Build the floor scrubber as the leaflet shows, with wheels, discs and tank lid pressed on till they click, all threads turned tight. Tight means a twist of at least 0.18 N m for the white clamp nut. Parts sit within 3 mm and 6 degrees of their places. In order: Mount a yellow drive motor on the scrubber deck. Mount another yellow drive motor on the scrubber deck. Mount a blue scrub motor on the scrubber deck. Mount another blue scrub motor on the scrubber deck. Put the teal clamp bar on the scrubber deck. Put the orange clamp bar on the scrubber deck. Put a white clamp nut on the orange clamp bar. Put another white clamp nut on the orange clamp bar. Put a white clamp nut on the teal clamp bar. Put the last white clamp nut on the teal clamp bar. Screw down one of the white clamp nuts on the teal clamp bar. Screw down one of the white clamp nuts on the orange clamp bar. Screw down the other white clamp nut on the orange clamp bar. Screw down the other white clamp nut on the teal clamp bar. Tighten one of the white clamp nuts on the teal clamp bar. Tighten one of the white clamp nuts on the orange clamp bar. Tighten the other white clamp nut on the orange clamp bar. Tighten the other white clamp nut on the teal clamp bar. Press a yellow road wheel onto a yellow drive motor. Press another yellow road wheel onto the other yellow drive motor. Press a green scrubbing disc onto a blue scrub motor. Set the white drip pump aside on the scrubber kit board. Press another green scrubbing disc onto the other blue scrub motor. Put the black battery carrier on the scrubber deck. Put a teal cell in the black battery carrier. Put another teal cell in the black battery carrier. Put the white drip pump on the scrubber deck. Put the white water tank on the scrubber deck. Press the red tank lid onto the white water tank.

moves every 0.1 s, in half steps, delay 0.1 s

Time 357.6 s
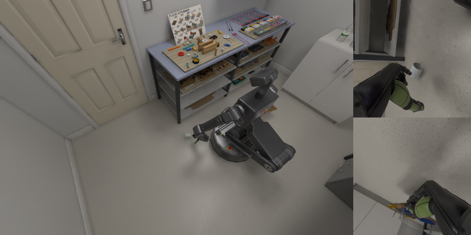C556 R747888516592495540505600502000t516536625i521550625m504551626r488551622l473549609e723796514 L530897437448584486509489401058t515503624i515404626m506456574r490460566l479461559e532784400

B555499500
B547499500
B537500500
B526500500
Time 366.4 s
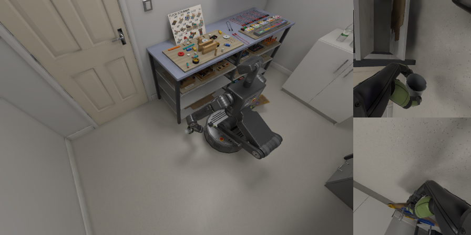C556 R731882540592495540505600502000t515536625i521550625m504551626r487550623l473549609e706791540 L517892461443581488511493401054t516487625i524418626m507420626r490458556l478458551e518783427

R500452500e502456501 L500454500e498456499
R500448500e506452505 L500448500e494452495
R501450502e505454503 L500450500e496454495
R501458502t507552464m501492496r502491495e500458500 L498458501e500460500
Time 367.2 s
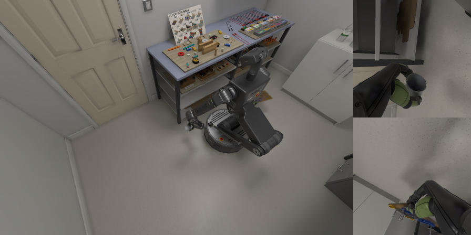C556 R731863540592495540505600502000t515536625i521550625m506551626r486549622l473549609e707772541 L517873460443581487511493401054t516487625i524418626m507420626r490458556l478458551e517764426

R500460500e498462499 L500460500e502460499
R500458500e500458500 L500456500e500458500
R498456501e500458500 L500458500e500458500
R500458500e499460498 L500460500e502462501
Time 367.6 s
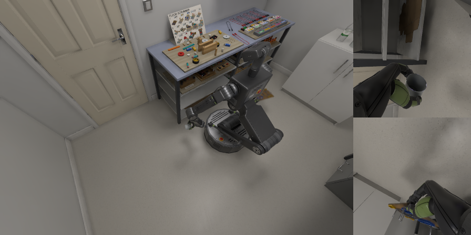C556 R732854540592495540505600502000t515536625i521550625m506551626r486549622l473549609e707763541 L517864460443581487511493401054t516487625i524418626m507420626r490458556l478458551e517755426

R500458500e500460500 L500458500e500460500
R500460500e498462499 L498460501e501462502
R499458502e500460500 L498460501e500462500
R498458501e500460500 L501460502e500462500
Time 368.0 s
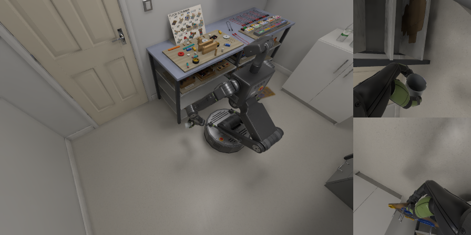C556 R731846540592495540505600502000t515536625i521550625m506551626r486549622l473549609e707755541 L517855460443581488511493401054t516487625i524418626m507420626r490458556l478458551e517747426

R500462500e498462499 L500462500e502462501
R500460500e498462499 L501460502e502462501
R500456500e500458500 L500458500e500460500
R501458502e500460500 L498460501e500460500
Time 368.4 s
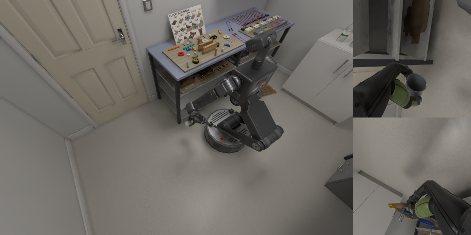C556 R731837539592495540505600502000t515536625i521550625m506551626r486549622l473549609e707746541 L517846460443581487511493401054t516487625i524418626m507420626r490458556l478458551e517738427

R501460502e500462500 L498462501e502462499
R500460500e500460500 L500460500e502462499
R500460500e499462498 L500460500e500462500
R498460501e499462498 L500460500e501462502
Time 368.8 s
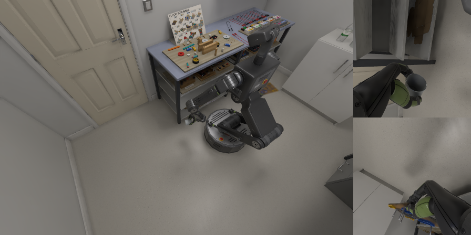C556 R732828540592495540505600502000t515536625i521550625m506551626r486549622l473549609e707737541 L517838460443581487511493401054t516487625i524418626m507420626r490458556l478458551e517729426

R498460501e498462499 L498462501e501462502
R500458500e498460501 L498460501e500460500
R500458500e498460501 L500460500e502460499
R500458500m499493497r503490495e500460500 L500458500e502460499
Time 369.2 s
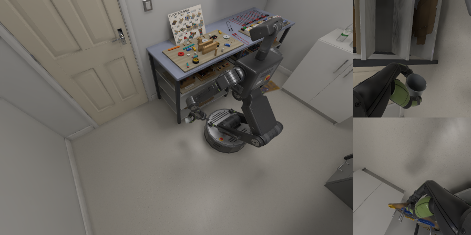C556 R732820540592495540505600502000t515536625i521550625m506551626r486549622l473549609e707729541 L517829460443581487511493401054t516487625i524418626m507420626r490458556l478458551e517721427

R498458501e500460500 L501458502e500460500
R501456502e500458500 L498458501e500460500
R501458502e500458500 L498458501e501460502
R500460500e498460499 L500460500e502462501
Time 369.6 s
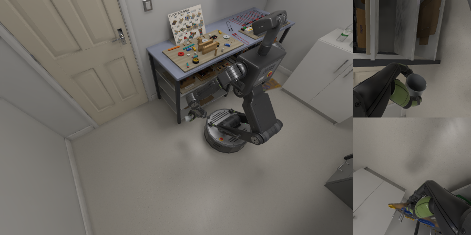C556 R732811540592495540505600502000t515536625i521550625m504551626r487549622l473549609e707720541 L517821460443581487511493401054t516487625i524418626m507420626r490458556l478458551e517712426

R498460501e498460499 L501460502e502462501
R498456501e500458500 L500458500e500458500
R500456500e500458500 L500458500e500460500
R500456500e500458500 L500458500e500458500
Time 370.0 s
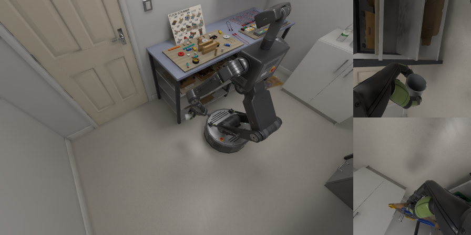C556 R731802540592495540505600502000t515536625i521550625m504551626r487549622l473549609e707711541 L517812460443581487511493401054t516487625i524418626m507420626r490458556l478458551e517703427

R500458500e500460500 L498458501e500460500
R500460500e500462500 L498460501e500460500
R500462500e498464499 L500462500e502464501
R500468500e494466495 L500468500e506468505
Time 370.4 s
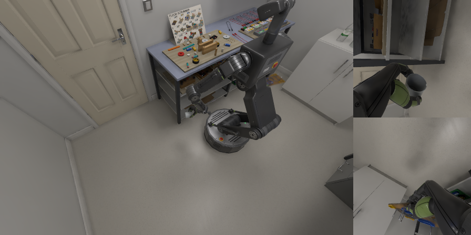C556 R731793540592495540505600502000t515536625i521550625m504551626r487549622l473549609e707702541 L517803460443581487511493401054t516487625i524418626m507420626r490458556l478458551e517694427

R500476500e492474494 L500476500e507474504
R500482500e495482497 L500484500e505482503
R498488501e500490500 L500490500e501490502
hold
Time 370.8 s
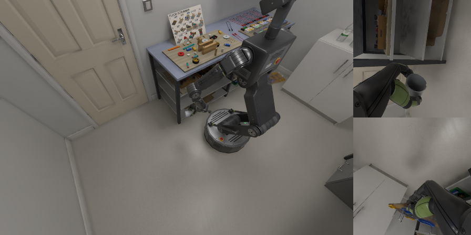C556 R731789540592495540505600502000t515536625i521550625m504551626r487549622l473549609e706696540 L517799460443581487511493401054t516487625i524418626m507420626r490458556l478458551e518688427

L500496500
hold
hold
R504474515502496499500 L486466502510490493500
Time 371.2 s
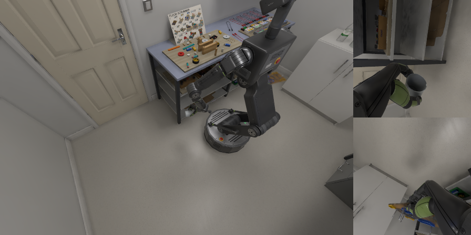C556 R731788540592495540505600502000t515536625i521550625m504551626r487549622l473549609e706696540 L517798460443581487511493401054t516487625i524418626m507420626r490458556l478458551e518688427

R510448535500492500500 L471432502520480484500
R513432546499490498500 L457404502529474477500
R514430548501488498500 L453390503536470473500
R512430549502488499500 L449384504538468472500e476398432
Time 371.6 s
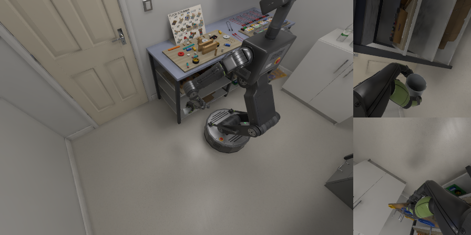C556 R733778547589495545505600502000t515536625i521550625m504551626r487549622l473549609e712688545 L511783461455589494526506404054t516487625i524418626m507420626r490458556l478458551e512677419

R515428550501488498500 L451384504538468472500e487398435
R515428550501488498500 L452384506536466473500
R514428548501488498500 L456386507536468473500t499483498i499504500r500499499
R512428547499490498500 L459386508536470473500
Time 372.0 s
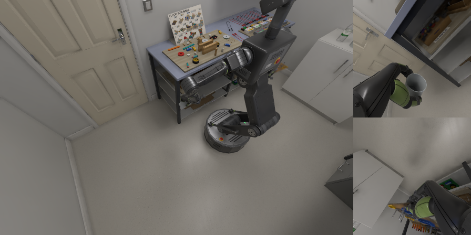C556 R736763559585495553504600503000t515536625i521550625m504551626r487549622l473549609e720674549 L501758463475596511552523418054t516487625i524418626m507420626r490458556l478458551e509655404

R512426547502490499500 L464384511534470473500
R512424547502488499500 L468382513533470476500
R511424545501488498500 L473382516531472476500
R508424541499490498500 L476382519531474476500
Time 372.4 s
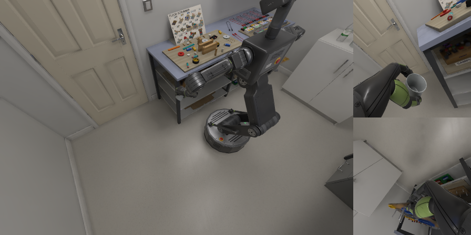C556 R739747569580495560504600503000t515536625i521550625m504551626r487549622l473549609e729659549 L495733466489594531573529438054t515487625i523418626m507420626r490457556l478458551e515637392

R507422538500490500500 L479384521529474477500
R507418538502490499500 L480382523529474477500
R504420534502492499500 L482386524529474479500
R502418535502492499500 L483388534529474479500
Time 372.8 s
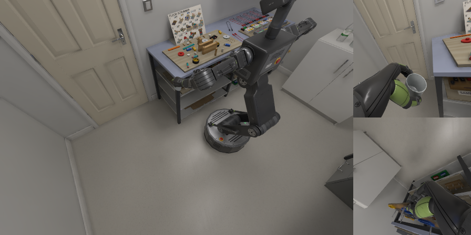C556 R740730578575495566504600503000t515536625i521550625m504551626r487549622l473549609e736643543 L491707471497587549588526460054t515487625i523418626m507420626r490457556l478458551e524624383

R502420535501490498500 L485396548529476479500
R497420538501488498500e524446453 L490418574524480481500
R489422541502488499500 L497442597520482484500
R475430543502486499500 L504470613516486489500
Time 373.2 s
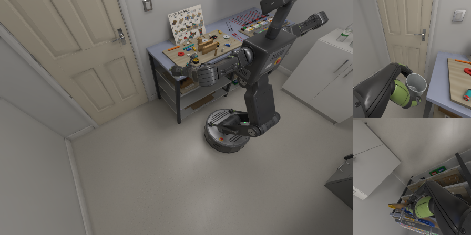C556 R740713586570495572504600504000t515536625i521550625m504551626r487549622l473549609e741630534 L489687485500576565596518479054t515487625i523418626m507420626r490457556l478458551e526618382

R463438546501482498500 L504486620510490493500
R449446548501480498500 L504492622508492493500
R441456548500480500500 L509494622508492493500
R436466546500480500500t506552465i496463475r502491495 L510494620508492493500
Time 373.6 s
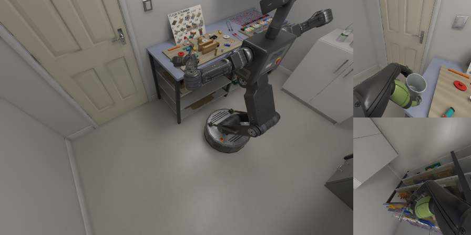C556 R731700596560495580504600504000t515536625i521550625m504551626r487549622l473549609e743625529 L491683510500570571598513488054t515487625i523418626m507420626r490457556l478458551e512637396

R434472544502480499500 L510494620508492493500
R432474545502480499500 L511492622509492495500e477582628
R432472545502478499500 L511494622509492495500e488564629
R432472545502478499500 L508500614509494495500
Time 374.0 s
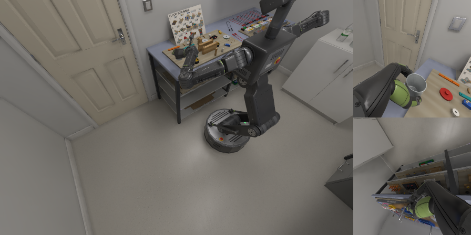C556 R716694606547495588503600504000t515536625i521550626m504551626r487549622l473549609e742627532 L493682537499566575600508494054t515487625i523418626m507420626r490457556l478458551e504659421

R433472542502478499500 L503510603509494495500
R433472540502480499500 L495526583
R438472537502482501500 L488542560503496497500
R447476532502484501500 L484546538
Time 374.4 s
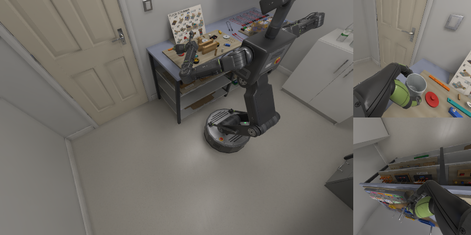C556 R702689616533495594502600505000t515536625i521550626m504551626r487549622l473549609e740632537 L494686558498563578600505498054t515487625i523418626m507420626r490457556l478458551e506669444

R459480524502486499500 L486544523e510516520
R476486511502492499500 L490526509t501483498e504506507
L496508501
hold
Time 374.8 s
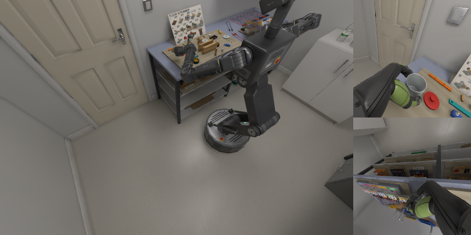C556 R694686621525495597502600505000t515536625i521550626m504551626r487549622l473549609e738635540 L491693563498562578600504499054t515487625i523418626m507420626r490457556l478458551e509673450

R501498498
hold
hold
L499496496
R499496496 L498496494
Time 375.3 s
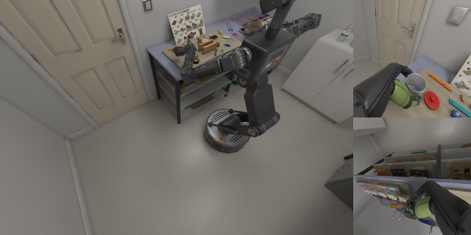C556 R694686621525495597502600505000t515536625i521550626m504551626r487549622l473549609e738635540 L491693563498562578600504499054t515487625i523418626m507420626r490457556l478458551e509673450

hold
hold
hold
L499516490502500501500
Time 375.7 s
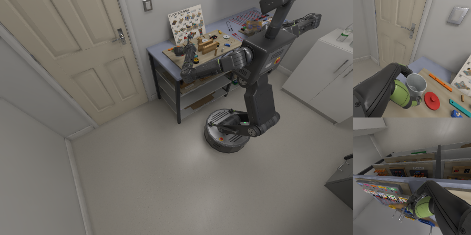C556 R694686621525495597502600505000t515536625i521550626m504551626r487549622l473549609e738635540 L491693563498562578600504499054t515487625i523418626m507420626r490457556l478458551e508673449

L497532482504500501500
L497536482
L497532488502500501500
L498530494
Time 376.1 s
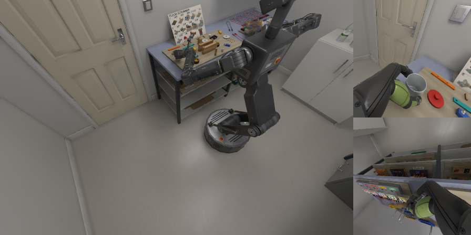C556 R694686621525495597502600505000t515536625i521550626m504551626r487549622l473549609e738635540 L491699560498561579600505499054t516487625i523418626m507420626r490457556l478458551e509675446

L501524498
L501514498
hold
L499498496
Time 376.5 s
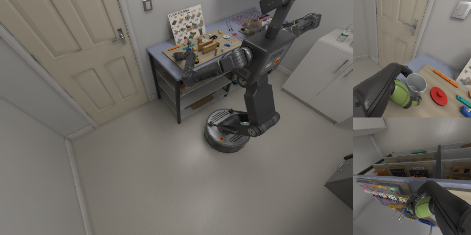C556 R694686621525495597502600505000t515536625i521550626m504551626r487549622l473549609e738635540 L491704560497561580600505499054t516487625i523418626m507420626r490457556l478458551e511678446

hold
hold
L499502498
L499508498
L499510498e498498501
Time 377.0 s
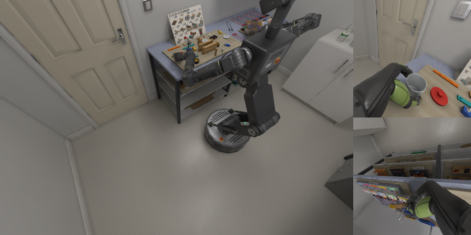C556 R694686621525495597502600505000t515536625i521550626m504551626r487549622l473549609e738635540 L490705560497561579600505499054t516487625i523418626m507420626r490457556l478458551e511678445

L499510498
L499508496
L501508498
L499498498
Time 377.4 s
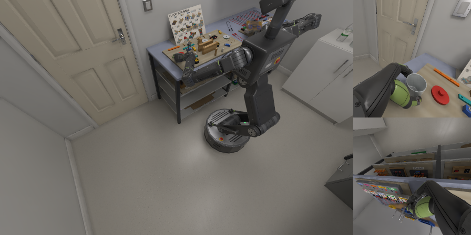C556 R694686621525495597502600505000t515536625i521550626m504551626r487549622l473549609e738635540 L490707560497560580600506499054t516487625i523418626m507420626r490457556l478458551e511678446

hold
L499498498
hold
Rt507552464m501492496r503491496
hold
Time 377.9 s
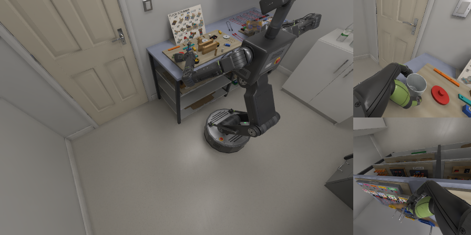C556 R694686621525495597502600505000t515536625i521550626m504551626r487549622l473549609e738635540 L490707560497561579600505499054t516487625i523418626m507420626r490457556l478458551e511678446

Lt500487499i500503500m500509498
Rr501492496 L501496496t500496500i500501500m500503500
Lt500501500i500499500m500499500
L499496498t500503500i500497500m500497500
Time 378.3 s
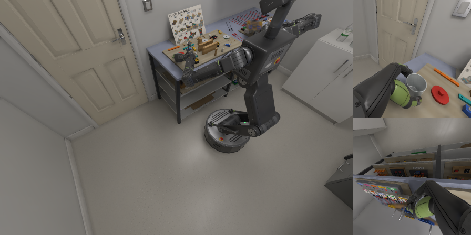C556 R694686621525495597502600505000t515536624i521550625m505551626r488550623l473549609e738635540 L491707560497561579600505499055t516488625i524417626m507419626r490457556l478458551e511678446

Lt500505500i500495500m500495500
Lt500515499i500486500m500483499r500502504l500501504
Lt499512500i500489500m500486500r500501503l500501503
Lm500492499r500502506l501502505
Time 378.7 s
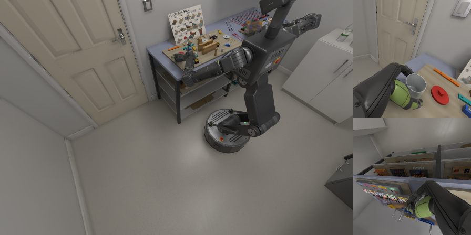C556 R694686621525495597502600505000t515536624i521550625m505551626r487550623l473549609e738635540 L490706560497561579600505499077t516499625i524406626m507407626r490459558l478459553e511678446

L500496494r500501504l500500503
Rr502491495 L500484479l500500503
L500472465r500500502l500500503
L500466456r500500502l500500502
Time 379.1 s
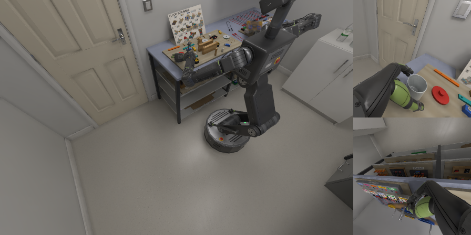C556 R694686621525495597502600505000t515536624i521550625m505551626r488550622l473549609e738635540 L491704558497561580600505499084t515503625i524404626m507404625r490460562l478460557e510677444

Rr501492496 L502466456r500500502
L501466460r500500502l501500501
L500470465r500500502
L502482477
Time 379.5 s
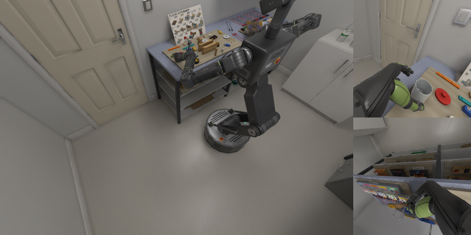C556 R694686621525495597502600505000t515536624i521550625m505551626r488551622l473549609e738635540 L491697549497561580600505499084t515503625i524404626m507404625r490460565l478460559e508673436

Ll500501501
hold
hold
hold
R472496496502494499500 L504494499499506502500
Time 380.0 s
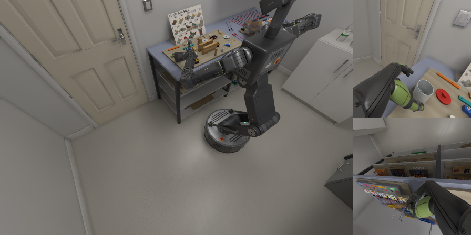C556 R694686621525495597502600505000t514536624i521550625m505551626r488551622l473549609e738635540 L491696547497561579600505499084t515503625i524404626m507404625r490460566l478461560e507672433

R442494494504486499500 L509488504493514506500
R425492493504482501500 L516482506491522511500
R419490494504480501500 L521478508489528514500e489472497
R417490493504480501500 L524478510487534514500
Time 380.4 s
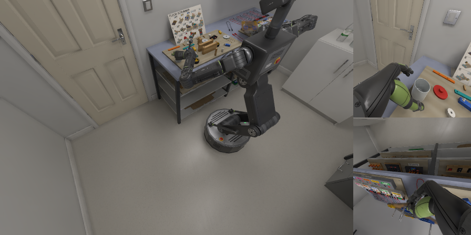C556 R681685621516493599501600507000t514536624i521550625m505551626r488551622l473549609e736638544 L494694548503565576598511487084t515503625i524404626m507404625r490460566l478461560e506669433

R419492492504480499500 L526474511486536515500
R419492492504478499500 L529472512484536517500
R420492490504478501500 L529472512484536517500
R421494486504478501500 L529474512486536517500
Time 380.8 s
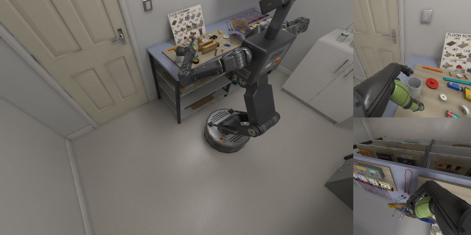C556 R663684620500491600501600509000t514536624i521550625m505551626r488551622l473549609e730645551 L500689551513574566590520460084t515503625i524404626m507404625r490460566l478461560e504663433

R424494481504478501500 L529474512486536517500
R426496474502478501500t509552464 L529474512484536517500
R428498469503478503500 L529474514484536517500
R434500465505476503500 L531474514486536517500
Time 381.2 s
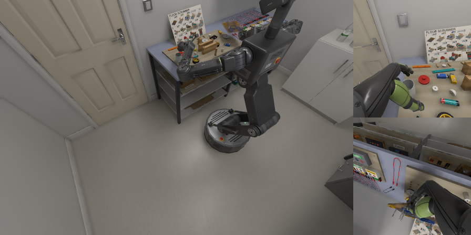C556 R646683615484490598498599510000t515536624i521550625m505551626r488551622l473549609e724651556 L507684554519583553573524436084t515503625i524404626m507404625r490460566l478461560e502657436

R437502462504476501500 L531474514486536517500
R440500457502476501500 L531474512486536517500e495464533
R441502455503476503500 L531474512484536517500e496464535
R444504452503476503500e476514511 L531472514484536517500
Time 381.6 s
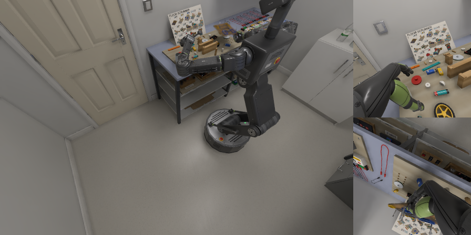C556 R631684607467488594495599512000t515536624i521550625m505551626r488551622l473549609e719656559 L513680556521590538549524416084t515503625i524404626m507404625r490460566l478461560e501651442

R446504451505476503500 L533474513484536517500
R447502453505478503500 L531474514486536517500
R447506455503480503500 L531476514486536517500
R447506461501482504500 L533474513487536518500
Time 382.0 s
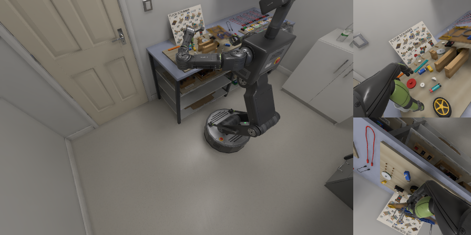C556 R618685597452485587492599513000t515536624i521550625m505551626r488551622l473549609e714659561 L520675559517596522522518404084t515503625i524404626m507404625r490460566l478461560e501645450

R449508467501486502500 L533474513485536519500
R450510473502490501500 L531476514486534517500
R450512477502492501500 L531478512486532515500
R451512483 L526482509489526512500
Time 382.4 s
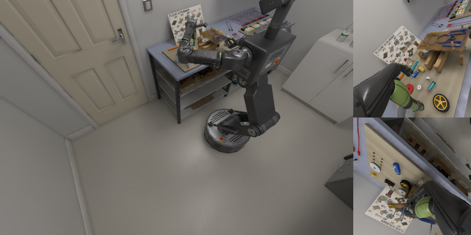C556 R607687590444483581490599513000t515536624i521550625m505551626r488551622l473549609e706665564 L526670562508599508495508400084t515503625i524404626m507404625r490460566l478461560e503640460

R454512484501498502500 L519484507493520510500
R457512488501498502500 L514488504494516508500
R462512490 L511490501495512506500
R477506492 L508492500
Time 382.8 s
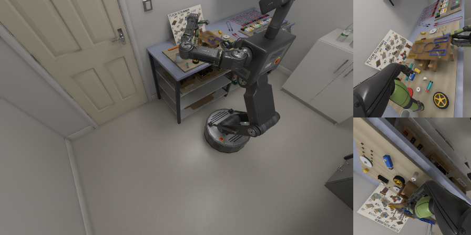C556 R597691588443483580489599513000t515536624i521550625m505551626r488551622l473549609e696672566 L530667563501600501480501402084t515503625i524404626m507404625r490460566l478461560e506637468

R493498496 L504496499500502500500
hold
hold
hold
hold
